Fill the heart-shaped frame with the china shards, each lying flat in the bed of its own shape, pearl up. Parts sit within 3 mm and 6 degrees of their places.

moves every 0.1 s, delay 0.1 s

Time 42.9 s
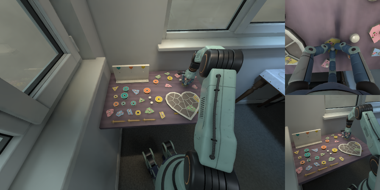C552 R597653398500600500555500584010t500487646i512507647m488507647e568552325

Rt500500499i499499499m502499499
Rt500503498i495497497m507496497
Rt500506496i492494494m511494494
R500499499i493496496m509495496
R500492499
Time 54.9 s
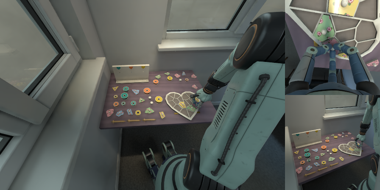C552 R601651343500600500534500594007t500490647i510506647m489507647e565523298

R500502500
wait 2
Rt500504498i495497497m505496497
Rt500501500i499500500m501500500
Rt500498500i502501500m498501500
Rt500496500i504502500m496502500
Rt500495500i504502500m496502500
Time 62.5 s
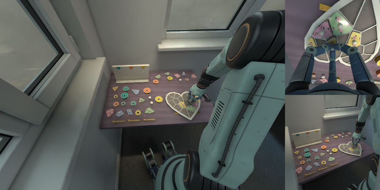C552 R592647351500600500403500526007t500489646i509505646m489507646e560522298

R500502500
hold
hold
hold
R500502499500501500500
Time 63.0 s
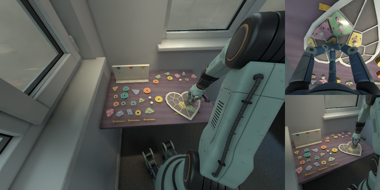C552 R592648351500600500404500526007t500489646i509505646m489507646e561523299

R500504498500502500500
R501505499
R501505500
R500505500
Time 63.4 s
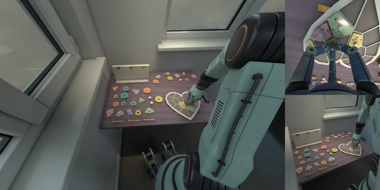C552 R592650350500600500404500528007t500489646i509505646m489507646e561523299

R500504500
R500503500
R500502500
R500501500
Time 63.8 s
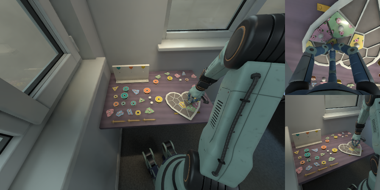C552 R592651350500600500404500528007t500489646i509505646m489507646e561524300

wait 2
Rt500503499i496498498m505497498
Rt500499500i499500500m501500500
R500500500t500498500i502501500m498501500
Rt500497500i503502500m497502500
hold
Rt500498500
hold
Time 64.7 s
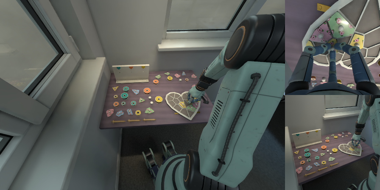C552 R592651350500600500404500528014t500485646i513507646m486508646e561524300

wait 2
R500499500m499500500
R500493500
R499484500500499500500t500499500i501500500
R491477498500494500500i501501500
R479473495500486500500t500499500
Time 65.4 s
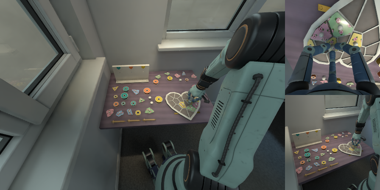C552 R592647350500600500404500526015t500484646i513508646m485508646e559521296

R466478492500477500500i501501500
R455489489499471500500
R449497489499467500500
R447499489500464500500
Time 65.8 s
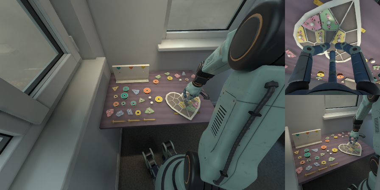C552 R579639347501600500400501496017t500484646i514508646m485508646e553517289

R448500488500462501500
R448500488500461501500
R448500489499460501500
R447500488499460501500
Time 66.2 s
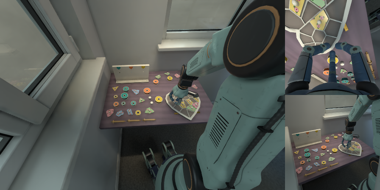C552 R556639343501600500417501444017t500484646i514509646m485508646e546514283

R448501488500462501500
R448500488500465501500
R450500489500469501500
R452501490500472501500
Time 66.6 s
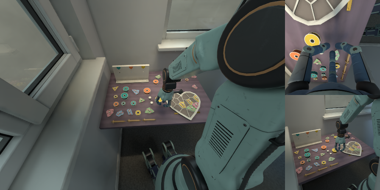C552 R533639338501600500461500408017t500484646i514509646m485508646e541512279

R460502492500480501500
R469505494500489501500
R480506496500495501500
R492505498
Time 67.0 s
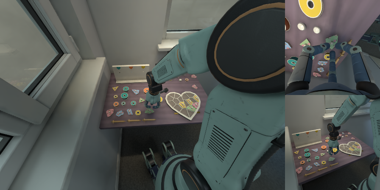C552 R515640334500600500492500400017t500484646i514509646m485508646e537513280

R499504500
R500503500500500500500
hold
hold
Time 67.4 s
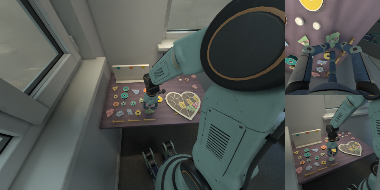C552 R513642334500600500494500400017t500484646i514509646m485508646e536514281

hold
R501508500
R501517500
R501521500
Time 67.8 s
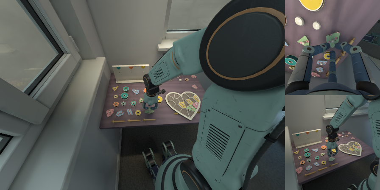C552 R513643334500600500494500400017t500484646i514509646m485508646e536514282

R501521500
R501518500
R500512500
R500506499
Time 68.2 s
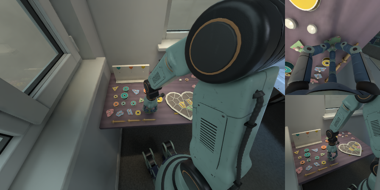C552 R514652334500600500494500400017t500484646i514509646m485508646e533518288

hold
R500501500t500499501
Ri501500501
Rt500504501i497498501m503499501
hold
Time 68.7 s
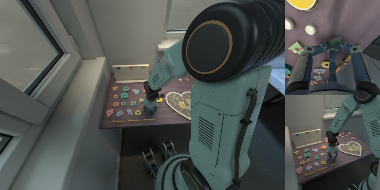C552 R514653334500600500494500400016t500484646i514509646m485508646e533518289

Rt500505500i496497500m504498500
Rt500506500i495497500m505497500
Rt500501500i495497500m503498500
Rt500503498i497498498m503498498
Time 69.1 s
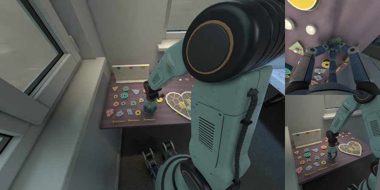C552 R514653334500600501494501400009t500489648i511506647m488507647e533518289

Rt500506496i493496495m507496495
Rt500509495i491495494m510495494
R500500500
R500491500m509494495
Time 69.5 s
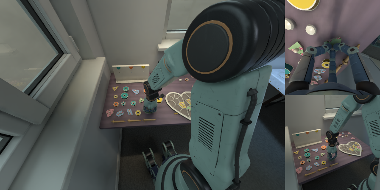C552 R514653334500600500494500400007t500489646i510506646m489507646e533518289

R503480501500503500500
R514474506500517500500
R527473512500532500500
R538482516499542500500
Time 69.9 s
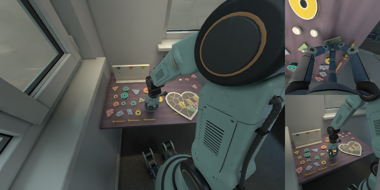C552 R518645335500600501477501403007t500489646i510506646m489506646e536515284

R543493518499547500500
R543499518500549500500
R540500517500548500500
R538500516500548499500
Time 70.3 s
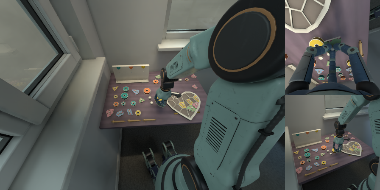C552 R536642342499600500419499441007t500489646i510506646m489506646e541514283

R536500516500548499500
R536500516500549499500
R536500514500549500500
R535500514500548500500
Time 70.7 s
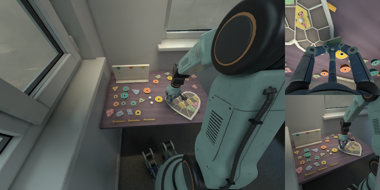C552 R554642350499600500402499521007t500489646i510506646m489506646e546517289

R535500515500548499500
R536501515500549499500
R536500516500549500500
R537500516500549500500
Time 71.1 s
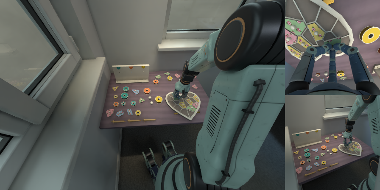C552 R568642355500600500434500575007t500489646i510506646m489506646e550519294

R539500516500549500500
R542500518500549499500
R543500518500547499500
R542502518500542500500
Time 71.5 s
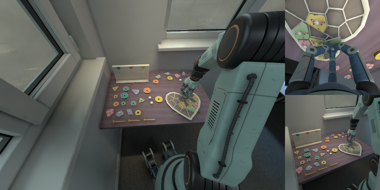C552 R585642363500600499501501600007t500489646i510506646m489506646e557523300

R536505515501533500500
R525510511501520499500
R514513506500509499500
R506511502
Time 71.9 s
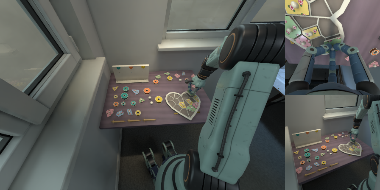C552 R599645368500600500541500591007t500489646i510506646m489506646e565529306

R501507501
R499504500
R499503500
R500502500
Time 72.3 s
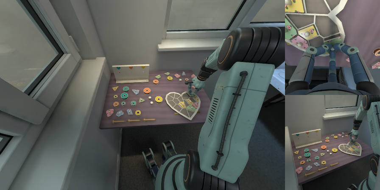C552 R600648368500600500543500590007t500489646i510506646m489506646e566532308

hold
hold
R499502500501499500500
R499504500500498500500
R499505499
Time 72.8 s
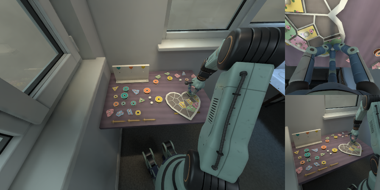C552 R600649368500600500542500591007t500489646i510506646m489506646e566532309

R499505500
R500504500
R500504500
R500503500
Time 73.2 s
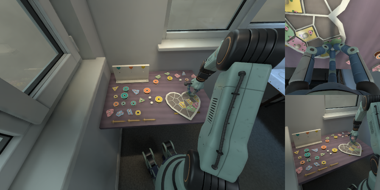C552 R599651368500600500541500591007t500489646i510506646m489506646e566533310

R500503500
hold
hold
Rt500504499i495497498m505497498
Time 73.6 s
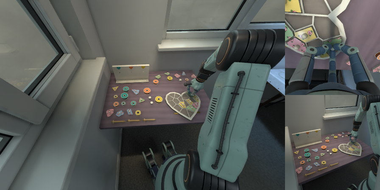C552 R599651368500600500541500591008t500488647i510506647m489507647e567533310

Rt500499500i499500500m501500500
R500501500t500498500i502501500m498501500
Rt500496500i504502500m496502500
R500501499
Rt500497500
Ri502501500
Rt500498500
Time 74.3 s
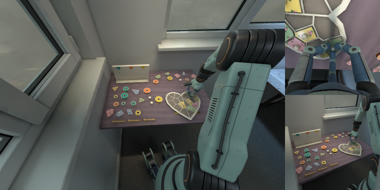C552 R599651368500600500541500591014t500486646i513508646m486508646e566533310

R500500500
R500499500m498501500
R500493500
R499484500m501500500
R492477498500503500500m501499500
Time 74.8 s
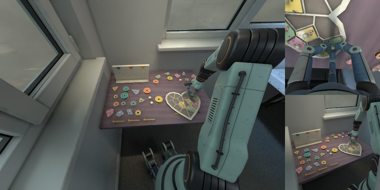C552 R599648368500600500541500591017t500484646i514508646m484509646e566531308

R480473494501507500500
R467477489500511500500
R456487486500513500500
R451497485500514501500t500499500
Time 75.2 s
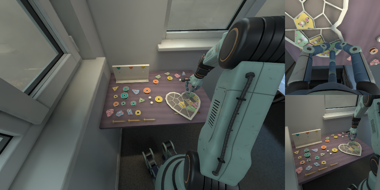C552 R589639365501600500552499585017t500484646i514508646m485508646e560525303

R449500484500516501500
R450500484499517501500
R449500484499518501500
R449500485500519501500
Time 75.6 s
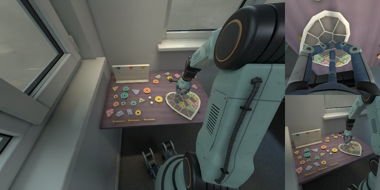C552 R566639358500600500571500570017t500483646i514508646m485508646e551520295

R450500485500519500500
R449500484500520501500
R449500484500520501500
R449500484500520501500
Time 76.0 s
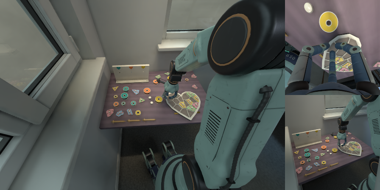C552 R544639352501600500588499547017t500483646i514508646m485508646e544517289

R450500484499520501500
R450500484499520501500
R449500484500520501500
R449499484500519501500
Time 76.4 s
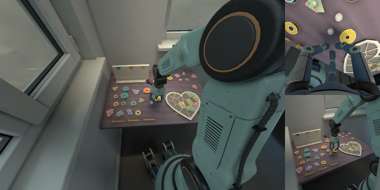C552 R522639345501600500598499519017t500483646i514508646m485508646e538515286

R450499484500518501500
R450500485500517501500
R449500485499516501500
R451501485499514501500
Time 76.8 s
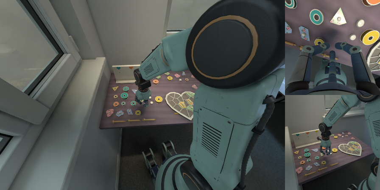C552 R500639339501600500600499493017t500483646i514508646m485508646e532516284

R454501486500512501500
R461502487500510501500
R470505490500506501500
R481506495500503501500
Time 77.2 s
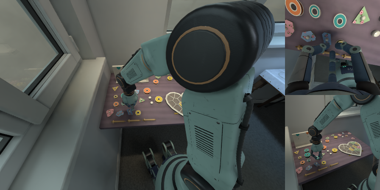C552 R481640333501600500597499477017t500483646i514508646m485508646e525518285

R492506498
R499504500
hold
hold
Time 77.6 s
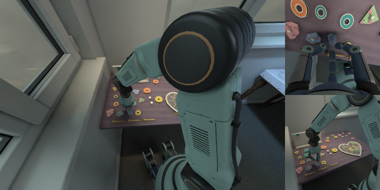C552 R478642332500600500597500475017t500483646i514508646m485508646e522520287

hold
R500508500
R500517500
R500522500
R500522500
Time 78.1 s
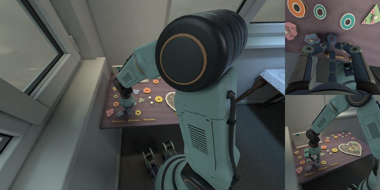C552 R478646332500600500597500475017t500483646i514508646m485508646e521521288

R500517500
R500512500
hold
hold
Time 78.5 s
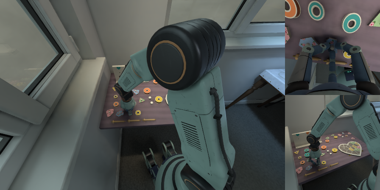C552 R478654332500600500597500475017t500483646i514508646m486508646e518525292

R500501500
hold
Rt500504501i497498501m503498501
hold
Rt500505500i496498500m504498500
Rt500506500i495497500m505498500
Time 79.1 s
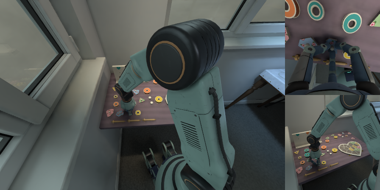C552 R478653332500600500597500475013t500486647i513507647m487507647e518524292

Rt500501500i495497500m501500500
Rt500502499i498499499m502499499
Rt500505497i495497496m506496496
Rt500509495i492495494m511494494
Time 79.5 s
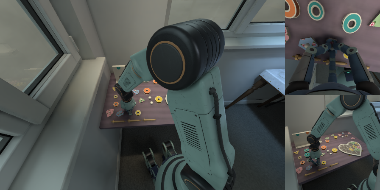C552 R478653332500600500597500475009t500487647i510506647m488507647e518524292

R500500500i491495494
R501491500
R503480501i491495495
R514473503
